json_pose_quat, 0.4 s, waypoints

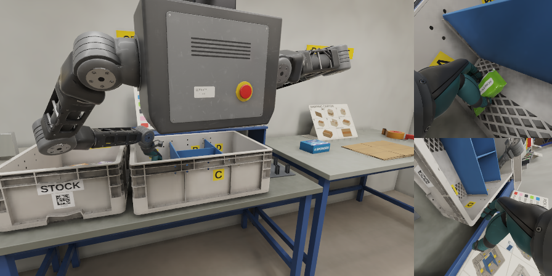R 495 -447 294, 59 -26 -76, 8 96 -27, 70, tips 15 4 125, 24 89 125, 6 90 126, -10 40 66. L 475 59 56, -17 12 -98, -79 58 20, 36, tips 16 -19 125, 21 -74 125, 4 -66 126, -13 -64 122. Base. Camera -525 239 497, 88 -41 -25, -42 -91 1
{"right": {"position": [0.495, -0.447, 0.294], "rotation": [0.314, -0.003, 0.939, -0.141], "gripper": 0.070, "thumb": [0.015, 0.004, 0.125], "index": [0.024, 0.089, 0.125], "middle": [0.006, 0.090, 0.126], "ring": [-0.010, 0.040, 0.066]}, "left": {"position": [0.475, 0.059, 0.056], "rotation": [0.048, 0.448, -0.888, -0.089], "gripper": 0.036, "thumb": [0.016, -0.019, 0.125], "index": [0.021, -0.074, 0.125], "middle": [0.004, -0.066, 0.126], "ring": [-0.013, -0.064, 0.122]}, "base": [0.000, 0.000, 0.000]}

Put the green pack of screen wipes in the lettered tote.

{"right": {"position": [0.496, -0.447, 0.293], "index": [0.024, 0.090, 0.126], "ring": [-0.010, 0.041, 0.066]}, "left": {"position": [0.475, 0.060, 0.045], "rotation": [0.044, 0.448, -0.888, -0.089], "gripper": 0.066, "thumb": [0.015, -0.004, 0.124], "index": [0.021, -0.090, 0.125], "middle": [0.004, -0.085, 0.125], "ring": [-0.013, -0.087, 0.122]}}
